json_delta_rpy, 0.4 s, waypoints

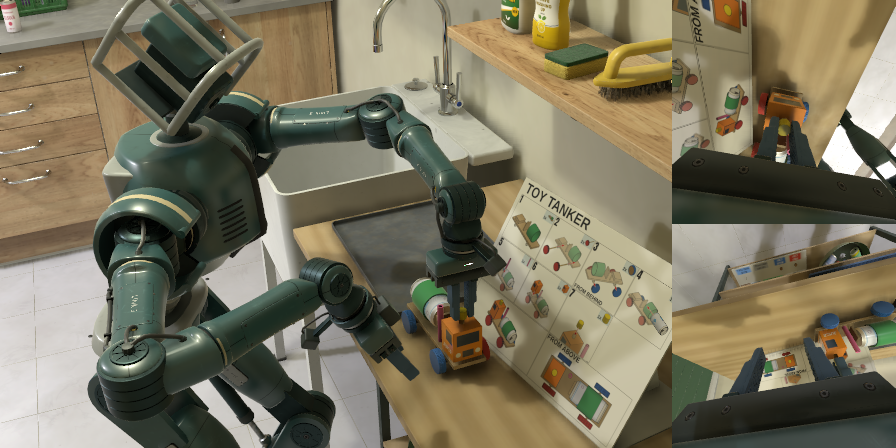R 446 -229 144, 45 28 -85, -52 85 1, 54. L 521 -58 123, 0 0 -100, -85 -52 0, 16. Base. Camera 652 -1309 1005, -23 84 -49, 97 22 -7

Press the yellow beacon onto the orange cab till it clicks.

{"right": {"position": {"x": 0.1, "y": 0.0, "z": 0.0}}, "left": {"position": {"x": 0.0, "y": 0.0, "z": -5.0}, "grip": 0.08}}
